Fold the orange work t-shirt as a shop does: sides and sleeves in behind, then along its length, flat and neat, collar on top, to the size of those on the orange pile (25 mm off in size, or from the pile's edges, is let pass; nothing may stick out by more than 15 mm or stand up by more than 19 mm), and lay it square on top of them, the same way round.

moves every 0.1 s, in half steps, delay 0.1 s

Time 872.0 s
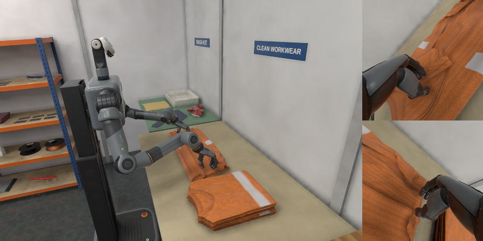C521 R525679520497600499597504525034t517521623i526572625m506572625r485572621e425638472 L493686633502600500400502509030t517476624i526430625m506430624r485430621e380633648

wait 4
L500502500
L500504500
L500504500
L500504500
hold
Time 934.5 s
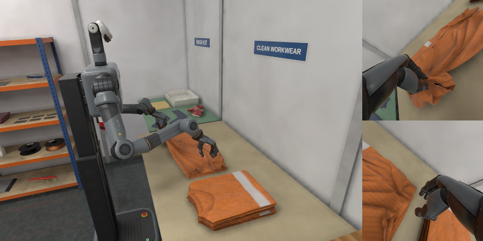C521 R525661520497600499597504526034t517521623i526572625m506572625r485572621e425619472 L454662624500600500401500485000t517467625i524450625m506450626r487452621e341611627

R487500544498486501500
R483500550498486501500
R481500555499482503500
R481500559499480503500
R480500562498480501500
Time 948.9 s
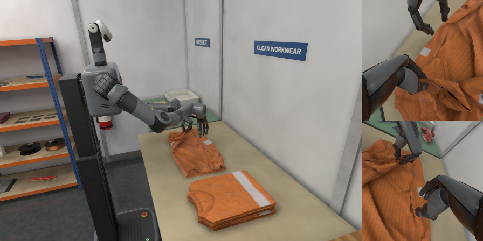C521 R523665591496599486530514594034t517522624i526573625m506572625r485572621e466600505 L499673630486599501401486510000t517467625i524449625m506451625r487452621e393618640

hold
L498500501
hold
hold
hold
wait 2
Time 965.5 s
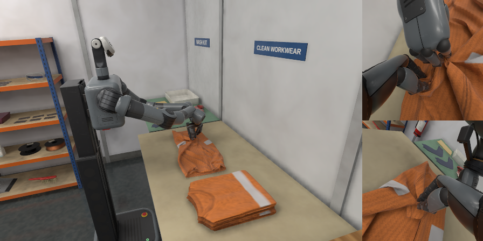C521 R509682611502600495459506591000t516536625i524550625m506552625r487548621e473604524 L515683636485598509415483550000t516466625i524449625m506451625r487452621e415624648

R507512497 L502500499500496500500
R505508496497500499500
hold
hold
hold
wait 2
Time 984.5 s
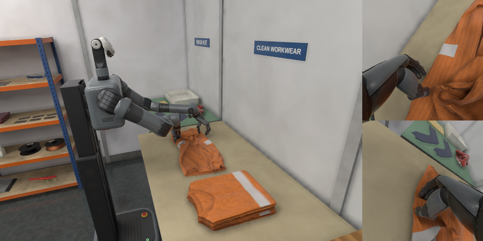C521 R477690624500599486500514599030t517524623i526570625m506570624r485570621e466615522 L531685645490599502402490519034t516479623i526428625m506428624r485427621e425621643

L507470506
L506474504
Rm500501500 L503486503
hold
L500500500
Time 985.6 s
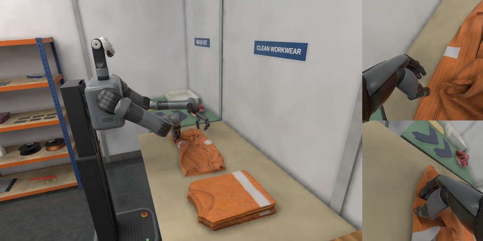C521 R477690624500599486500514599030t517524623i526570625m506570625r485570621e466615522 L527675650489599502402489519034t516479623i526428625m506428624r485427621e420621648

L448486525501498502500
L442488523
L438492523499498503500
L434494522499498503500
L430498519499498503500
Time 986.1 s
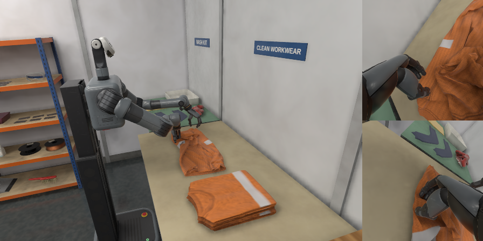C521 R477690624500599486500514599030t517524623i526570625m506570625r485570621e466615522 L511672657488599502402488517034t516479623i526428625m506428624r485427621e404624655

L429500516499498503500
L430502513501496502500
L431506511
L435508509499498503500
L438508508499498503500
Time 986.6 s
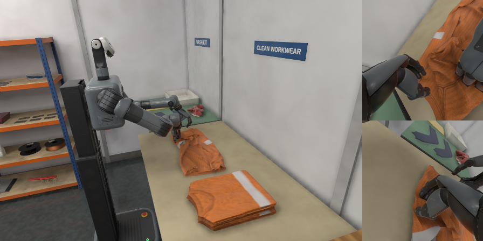C521 R477690624500599486500514599030t517524623i526570625m506570625r485570621e466615522 L493673660488599502402488515034t516479623i526428625m506428624r485427621e389625658

L442508506
L448508506501498502500
L456508503
L466508501
Rm500501500 L481506501
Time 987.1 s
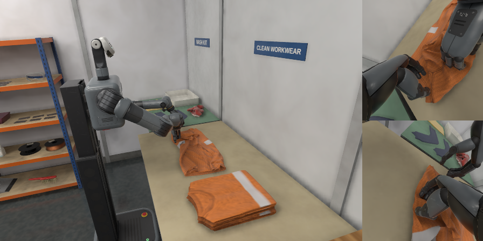C521 R477690624500599486500514599030t517524623i526570625m506570625r485570621e466615522 L478675661487599502402487513034t516479623i526428625m506428624r485427621e372624658

hold
hold
L499504496501498502500
L496510491500496500500
Ri500500501 L494516485498496501500
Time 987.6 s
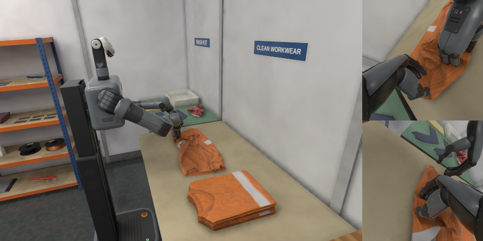C521 R477690624500599486500514599030t517524623i526570625m506570624r485570621e466615522 L477676661486599502402486512034t516479623i526428625m506428624r485427621e372624658

Ri500500501 L493518483498494501500
Ri500500499 L493520483500494500500
Ri500500499 L493522483500494500500
L495522487500494500500
Ri500501500 L496522489500494500500
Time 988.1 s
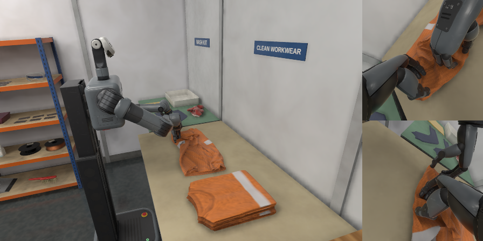C521 R477690624500599486500514599030t517524623i526570624m506570624r485570621e466615522 L475682656486599501401486507034t516479623i526428625m506428624r485427621e370626655

L496520489
Rm500500501 L499516492500498500500
Ri500500501 L501510497500498500500
hold
hold
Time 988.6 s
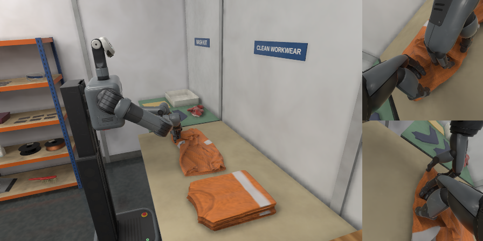C521 R477690624500599486500514599030t517524623i526570625m506570625r485570621e466615522 L475686655486599500401486504034t516479623i526428625m506428624r485427621e369628652

hold
Ri500501500
L500502500
L500504500
Rm500501500 L500504500
L500504500
L500504500
Ri500501500 L500504500
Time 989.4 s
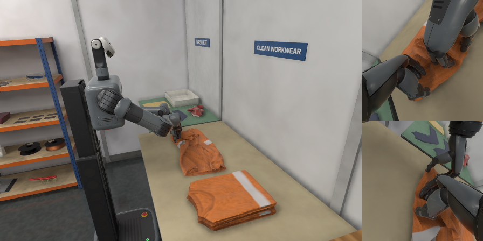C521 R477690624500599486500514599030t517524623i526570625m506570625r485570621e466615522 L475687655486599500401486504034t516479623i526428625m506428624r485427621e369629652

L500504500
L500506500
L500506500
Ri500501500 L500504500
L499504498
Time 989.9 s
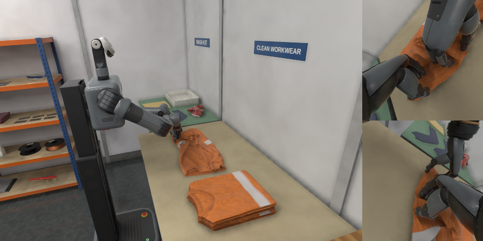C521 R477690624500599486500514599030t517524624i526570625m506570625r485570621e466615522 L475688655486599500401486504034t516479623i526428625m506428624r485427621e369629652

L500500500
hold
hold
Lm500500501
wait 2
L498500501
L494500502
L489502504
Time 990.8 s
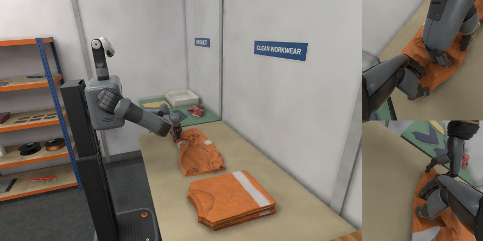C521 R477690624500599486500514599030t517524624i526570625m506570625r485570621e466615522 L475688655486599500401486504034t516479623i526428625m506428625r485427621e369629652

L487500505
L488500507m500500499
L488500507
L488500507i500501500
L490500506
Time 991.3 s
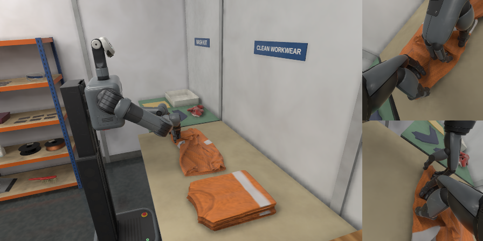C521 R477690624500599486500514599030t517524623i526570625m506570625r485570621e466615522 L471688656486599500401486504034t516479623i526428625m506428624r485427621e366628652

L493500503
L496500501
hold
hold
L498500501
L496500501
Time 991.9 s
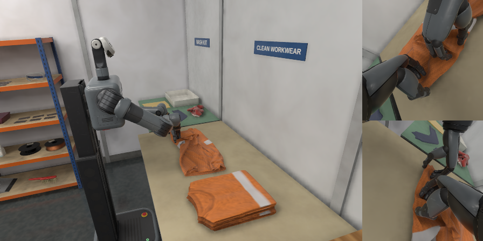C521 R477690624500599486500514599030t517524624i526570625m506570625r485570621e466615522 L470688657486599500401486504034t516479623i526428625m506428624r485427621e365627652

L493500503
L490500502
Rm500500499 L490500502
Rm500500499 L489500504
Rm500500501 L489500504
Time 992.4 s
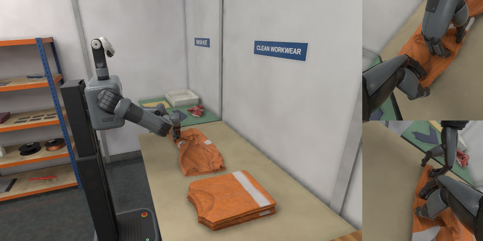C521 R477690624500599486500514599030t517524623i526570625m506570624r485570621e466615522 L468687658486599501401486504034t516479623i526428625m506428624r485427621e362626652

Rm500500501 L490500502
L492500501
Lm500500501
L498500501
hold
hold
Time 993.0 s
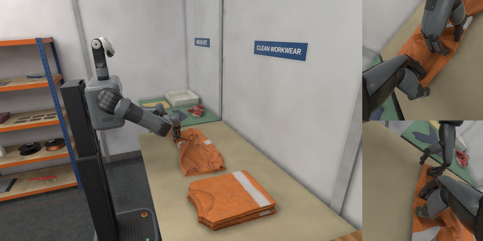C521 R477690624500599486499514599030t517524623i526570625m506570625r485570621e466615522 L466687658486599500401486504034t516479623i526428625m506427625r485427621e361626652

hold
R501492497498496501500
R505480496498492501500 Li500500499m500501499
R511470496498490501500
R514466492497488499500 Li500499500
R520464490499488498500i500499500 Li500500501
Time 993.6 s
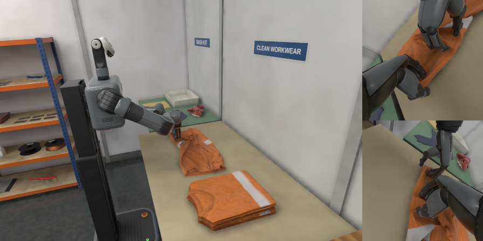C521 R479684623502599485492515599030t517524624i526571625m506570625r485570621e469611521 L466687658486599500401486504034t516479623i526428624m506428624r485427621e361626652

R524466486500486500500
R531470481498484501500
R535472480498484501500
R539478478498486501500
R538482476498486501500
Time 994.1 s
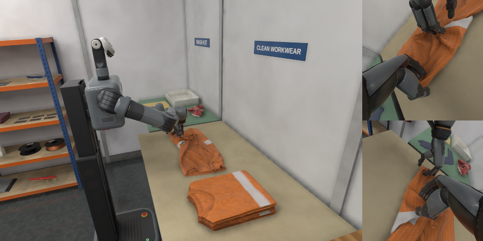C521 R486677618504599485480516597030t517524624i526570625m506570625r485570621e473607518 L466687658486599500401486504034t516479623i526428625m506428624r485427621e361626652

R538486476498484501500
R538490476498484501500
R535494475498486501500
R532496477497488499500
R527496481497490499500
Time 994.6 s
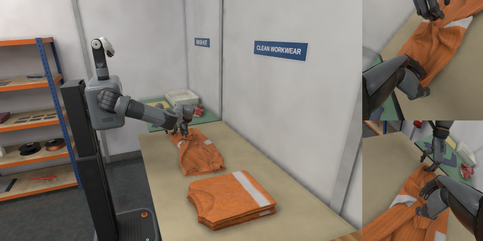C521 R496674612506599484467517593030t517524624i526570625m506570625r485570621e476603516 L466687658486599500401486504034t516479623i526428625m506428624r485427621e361626652

R519498484498492501500
R511498489
hold
hold
hold
R499508496500502500500
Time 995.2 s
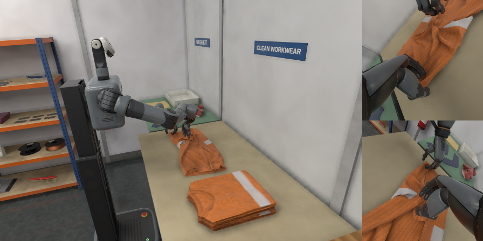C521 R500673609506598483462518591030t517524624i526570625m506570625r485570621e477602516 L466687658486599500401486504034t516479623i526428625m506428624r485427621e361626652

R496514491500504500500
R495520487500506500500
R494522485502508499500
R496526484500510500500
R497526486500508500500e498506486
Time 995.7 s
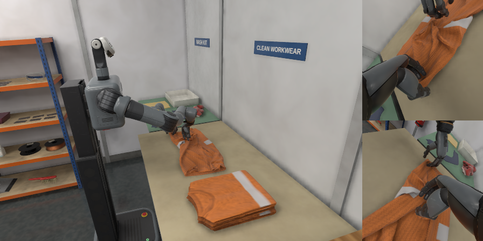C521 R499678606506598483467518593030t517524624i526570625m506570625r485570621e476604513 L466687658486599500401486504034t516479623i526428625m506428624r485427621e361626652

R497528488500508500500
R497526493502508499500
R498524494502508499500
R499518498500506500500
R499510498
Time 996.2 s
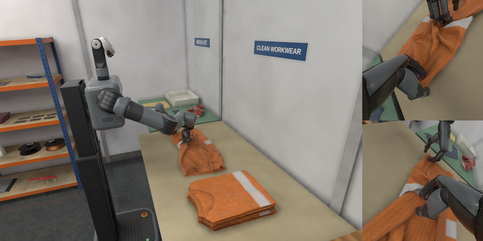C521 R498685603505599483475517595030t517524624i526570625m506570625r485570621e475607510 L466687658486599500401486504034t516479623i526428625m506428624r485427621e361626652

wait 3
R500500500
R500502500
hold
R500504500
R500504500
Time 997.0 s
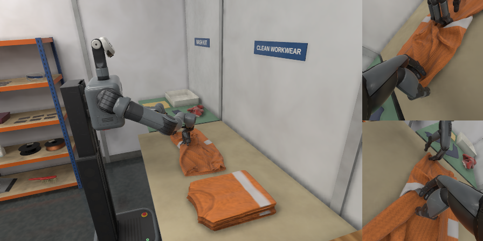C521 R498686603504598483475517595030t517524624i526570625m506570625r485570621e475607510 L466687658486599500401486504034t516479623i526428625m506428624r485427621e361626652

R500504500
R500504500
R498506501
hold
R500504500
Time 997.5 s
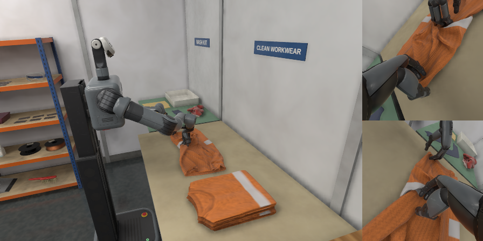C521 R498688603504598483475517595030t517524624i526570625m506570625r485570621e474608511 L466687658486599500401486504034t516479623i526428625m506428624r485427621e361626652

R500504500
R500506500
R500506500
R500504500
R500504500
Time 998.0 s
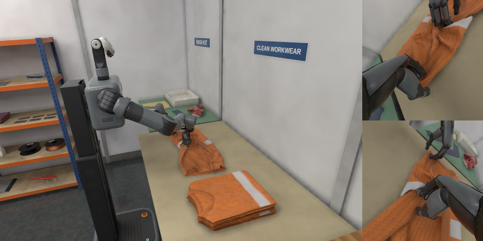C521 R498689603504598483475517595030t517524624i526570625m506570625r485570621e474608511 L466687658486599500401486504034t516479623i526428625m506428624r485427621e361626652

R500500500
hold
Rm500502500
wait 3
Rm500501501
R499500498
R496500495
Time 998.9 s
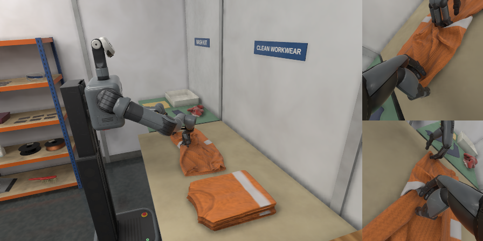C521 R498689603504598483475517595030t517524624i526570625m506570624r485570621e474608511 L466687658486599500401486504034t516479623i526428625m506428624r485427621e361626652

R493502492
R492502490
R491500489
R490500487
R490500487
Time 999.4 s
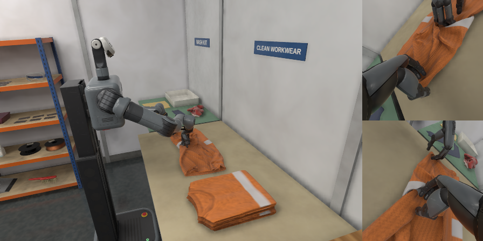C521 R496689601504598483475517595030t517524624i526570625m506571625r485570621e474609507 L466687658486599500401486504034t516479623i526428625m506428624r485427621e361626652

R490500487
R490500487
R491502489
R491502489m500499500
R489502489
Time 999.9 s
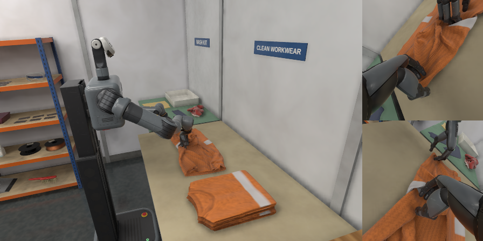C521 R493689598504598483475517595030t517524624i526570625m506571625r485570621e474609504 L466687658486599500401486504034t516479623i526428625m506428624r485427621e361626652

R492502490
R494500491
R495500493i500501500
Rm500500499
hold
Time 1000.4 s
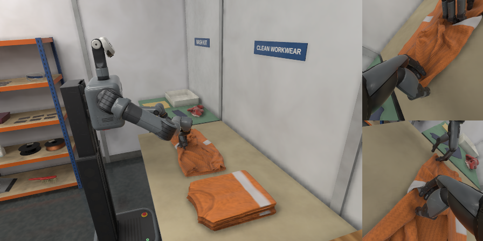C521 R491689596504598483475517595030t517524623i526570625m506570625r485570621e474610501 L466687658486599500401486504034t516479623i526428625m506428624r485427621e361626652

hold
L499498498
R501490502 L500490496500498500500
R504480505499498498500m500500501 L501480493500496500500
R506474509499496498500 L501474487500494500500
R507472512500494500500 L501472482500494500500
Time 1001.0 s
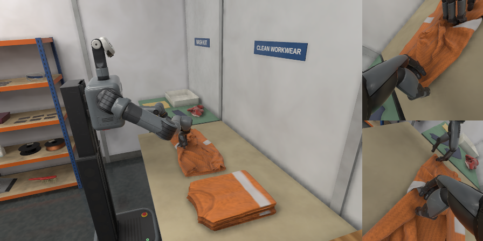C521 R492686596505598483474518595030t517524623i526570625m506570625r485570621e475608501 L466684657486599500401486502034t516479623i526428625m506428624r485427621e360626652

R507470517500494500500 L504474473500494500500
R509470522498494501500 L506476467500492500500
R511472528498494501500 L506480461500492500500
R515476531499494498500 L506482457500492500500
R514480535499494498500 L505486455500492500500
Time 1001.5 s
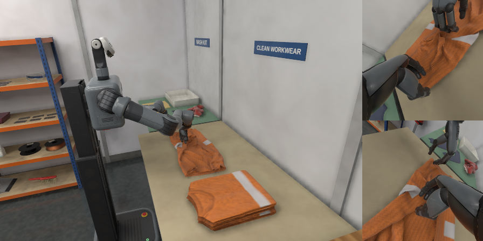C521 R495679602506598483469518593030t517524623i526570625m506570625r485570621e476605508 L467678648486599499401486495034t516479623i526428625m506428624r485427621e360628649

R514482540500494500500 L505492453500492500500
R515488542500494500500 L507496452500492500500
R515496543497494499500 L508500451500492500500
R515504542497494499500 L507504452500492500500
R512510540499494498500 L507508452500492500500
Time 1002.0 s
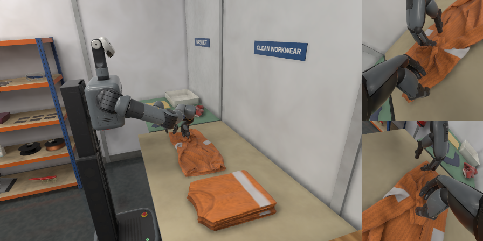C521 R499676612507598482464520591030t517524623i526570625m506570625r485570621e475602520 L469677636486599498402486488034t516479623i526428625m506428624r485427621e362632644

R510516535500494500500 L506512457500492500500
R506522530500494500500 L504516462500494500500
R504528520499494498500 L503522469500494500500
R502530514499496498500e475494545 L503526475500494500500
R500528511502496499500e479490539 L504526483500494500500
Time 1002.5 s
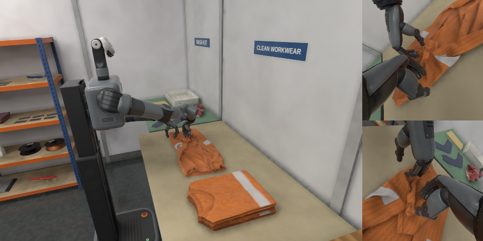C521 R501681621508598481459521589030t517524623i526570625m506570625r485570621e468601537 L470681625486599497403486481034t516479623i526428625m506428624r485427621e364636638

R500520506502496499500 L503522490500496500500
R499512503 L500514494
hold
hold
hold
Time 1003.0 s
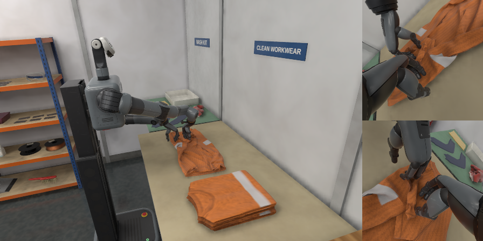C521 R501686622509598482457520588030t517524623i526570625m506570625r485570621e464600544 L470686623486599497403486478034t516479623i526428625m506428624r485427621e365638635

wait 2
L500500500
L500502500
L500504500
L500504500
L500504500
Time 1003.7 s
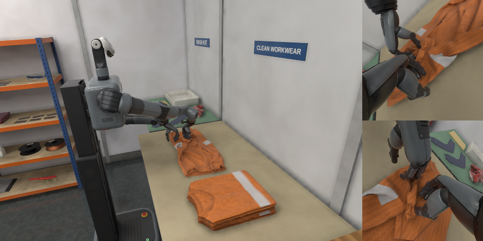C521 R501686622509598482457520588030t517524623i526570625m506570625r485570621e464600543 L470686623486599497403486478034t516479623i526428625m506428624r485427621e365638635

L500504500
L500504500
L500504500
L500506500
L499506498
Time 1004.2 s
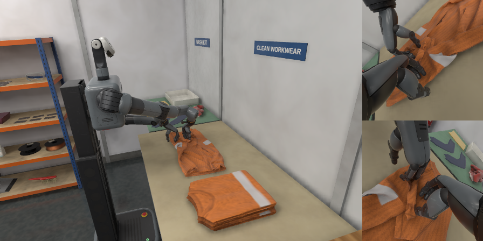C521 R501686622509598482457520588030t517524623i526570625m506570625r485570621e464600543 L471687623486599497403486478034t516479623i526428625m506428624r485427621e365638635

L499504498
L500504500
L500504500
L500506500
L500500500
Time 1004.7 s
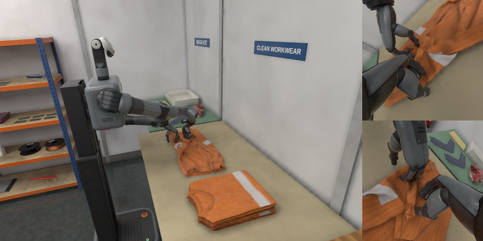C521 R501686622509598482457520588030t517524623i526570625m506570625r485570621e464600543 L471688623486599497403486478034t516479623i526429625m506428624r485427621e365638634

Li500499499
hold
Li500499500
hold
hold
Li500499500
hold
hold
hold
Li500499501
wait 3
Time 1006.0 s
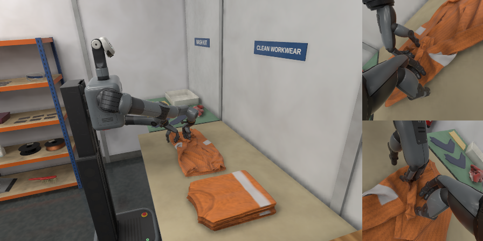C521 R501686622509598482457520588030t517524623i526570625m506570625r485570621e464600543 L471688623486599497403486478034t516479623i526428625m506429624r485427621e365638634

hold
R500502500
R500504500
R500506500e499494507 Li500499500
R500506500e499492507
R500504500e497496508
R500504500
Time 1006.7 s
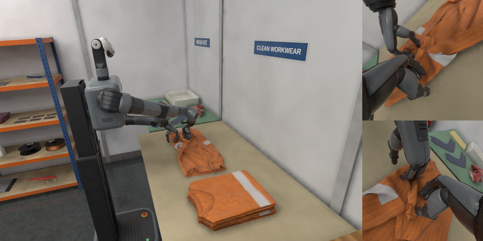C521 R501687622509598482457520588030t517524623i526570625m506570625r485570621e464599545 L471688623486599497403486478034t516479623i526428625m506429624r485427621e365638634

R500504500
R500504500
R500504500
R498506501
R500506500
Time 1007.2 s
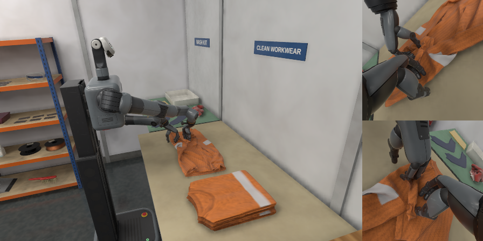C521 R501688622509598482457520588030t517524623i526570625m506570625r485570621e462599547 L471688623486599497403486478034t516479623i526428625m506429624r485427621e365638634

R500504500
R500500500
Ri500499500 L500502500
hold
Rm500501500 Li500499499
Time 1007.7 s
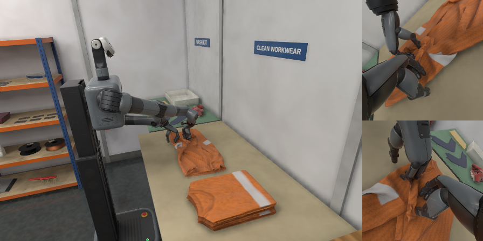C521 R501688622509598482457520588030t517524623i526570625m506570625r485570621e461599548 L471688623486599497403486478034t516479623i526428625m506429624r485427621e365638634

hold
Li500499500
Ri500501500
Lm500499500
R502500499500502500500
R506500498498504501500
R509500496498506501500
R511500496500510500500
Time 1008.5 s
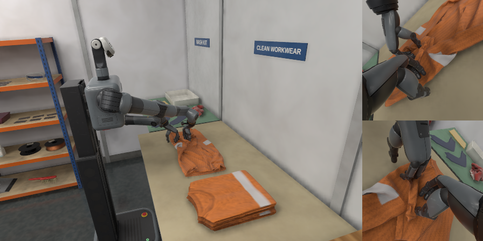C521 R501688622509598481458521588030t517524623i526570625m506570625r485570621e460599549 L471688623486599497403486478034t516479623i526428624m506428624r485427621e365638634

R513500495500512500500
R514500492500512500500m500500499
R516500491500512500500 Li500500501m500500501
R516500491500512500500i500499500
R513500495500512500500
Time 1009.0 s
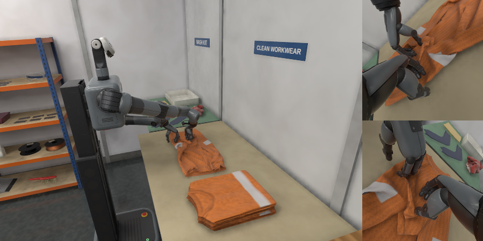C521 R505688620506598480468521593030t517524623i526570625m506570624r485570621e464599545 L471688623486599497403486478034t516479623i526428625m506428625r485427621e365638634

R515500494500514500500m500500501
R514502492500512500500
R514502492500510500500
R511500496500510500500m500499500 L500500500i500500499m500500499
R509500496499508498500
